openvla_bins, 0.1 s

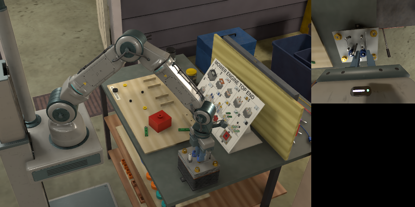R 176 208 1463, 0 78 62, 40 57 -72, 19. Base. Camera 1926, 0 -78 -62

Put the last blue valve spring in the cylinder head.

128 129 129 128 128 128 35 128 128 128
